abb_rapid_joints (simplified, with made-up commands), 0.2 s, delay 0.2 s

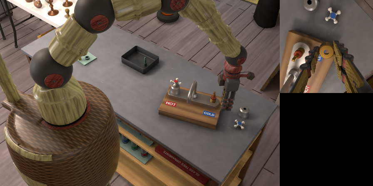R joints 39 45 32 66 0 36 -163, 558 -421 141, 1 -1 -100, -82 -57 0, 34. Torso joints 431. Base. Camera -399 -636 1178, 57 40 -72, 54 -84 -4
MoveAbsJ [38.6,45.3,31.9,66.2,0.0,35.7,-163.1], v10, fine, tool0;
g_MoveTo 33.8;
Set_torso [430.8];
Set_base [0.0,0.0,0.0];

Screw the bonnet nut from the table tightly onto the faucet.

MoveAbsJ [31.5,44.0,30.8,66.4,0.0,38.5,-169.5], v300, fine, tool0;
g_MoveTo 25.5;
Set_base [-0.1,0.0,0.0];
